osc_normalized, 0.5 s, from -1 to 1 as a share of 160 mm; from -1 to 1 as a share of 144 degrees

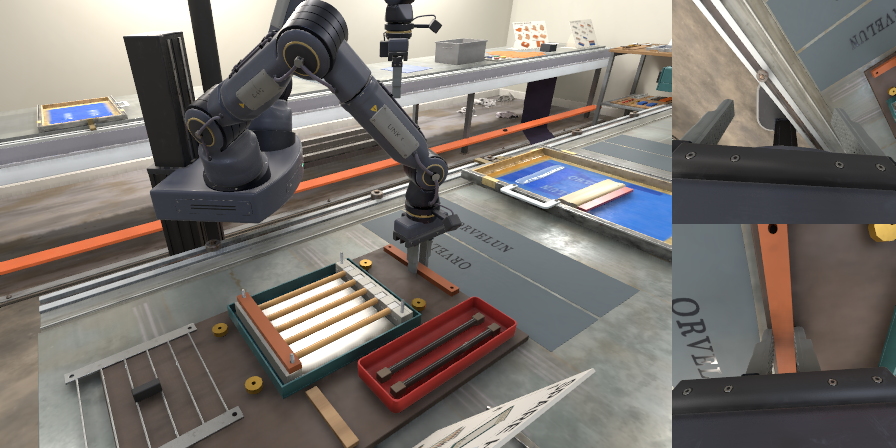R 502 -295 26, 0 0 -100, -75 -66 0, 22. L 442 57 330, 0 0 -100, 0 -100 0, 110. Base. Camera 440 -1064 544, -13 87 -48, 99 13 -3

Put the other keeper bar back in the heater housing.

[0.004, 0.001, 0.094, 0.000, 0.000, 0.000, 1.00, 0.000, 0.000, 0.000, 0.000, 0.000, 0.000, -1.00, 0.000, 0.000, 0.000]
